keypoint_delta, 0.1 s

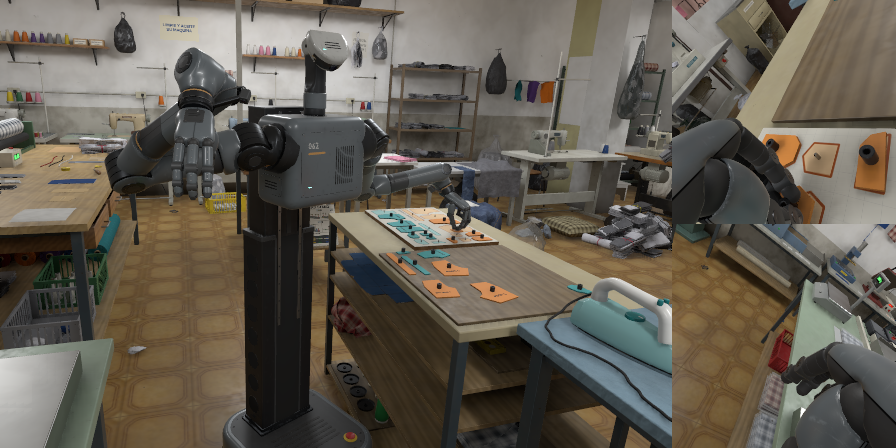R -231 184 870, 0 100 0, 13 0 -99, 96, tips 17 -13 122, 29 106 123, 6 107 125, -18 107 121. L 503 531 1867, 0 100 0, -90 0 44, 4, tips 17 -36 123, 24 -55 124, 6 -57 124, -14 -42 57. Base. Camera 583, 1 28 96, 100 -4 0

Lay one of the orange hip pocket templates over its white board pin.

R500500500 L500503499505501498496501501t501491497i500504499m500505498r500500500 B500500500
